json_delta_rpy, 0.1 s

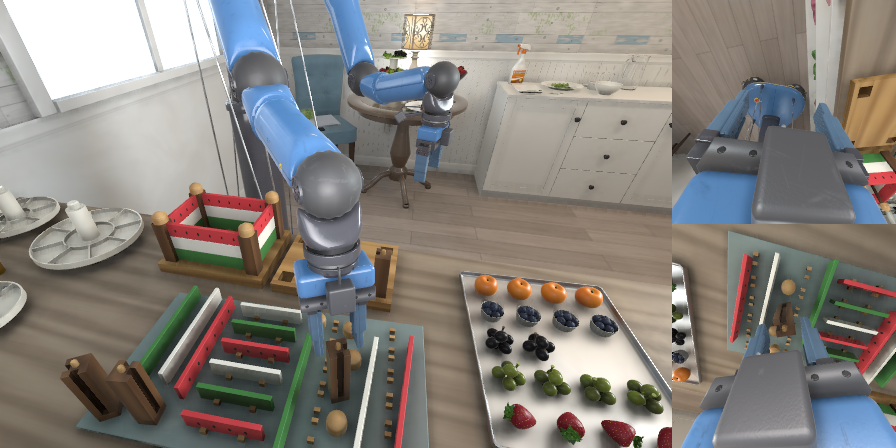R 613 -574 151, 14 -13 -98, -68 -73 0, 46. L 532 -15 165, 0 0 -100, 0 -100 0, 94. Base. Camera 768 -806 539, -46 68 -57, 83 55 -1

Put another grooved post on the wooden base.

{"right": {"position": {"x": 0.1, "y": 0.4, "z": -7.0}}}
